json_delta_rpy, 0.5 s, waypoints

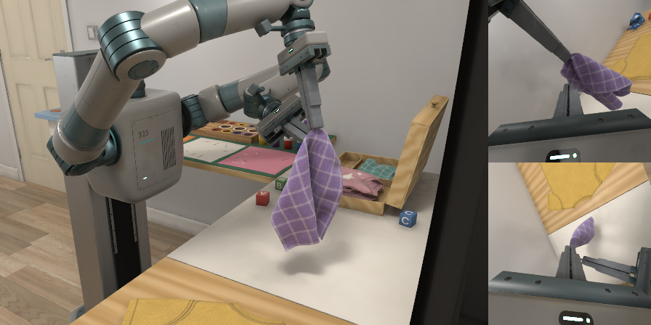R 665 -112 336, 34 -23 -91, -75 52 -41, 2. L 658 -57 272, 87 -45 -20, -48 -68 -55, 2. Base. Camera 980 -897 549, -49 80 -33, 85 52 -1

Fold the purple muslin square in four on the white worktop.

{"right": {"position": {"x": -0.1, "y": -0.4, "z": 0.1}, "rotation": {"roll": 0.2, "pitch": 0.1, "yaw": 0.1}, "grip": 0.10}, "left": {"position": {"x": 0.4, "y": 0.4, "z": -0.1}, "rotation": {"roll": 0.2, "pitch": 0.3, "yaw": 0.0}, "grip": 0.00}, "base": {"forward": -0.3, "left": -0.1, "turn_left": 0.0}}
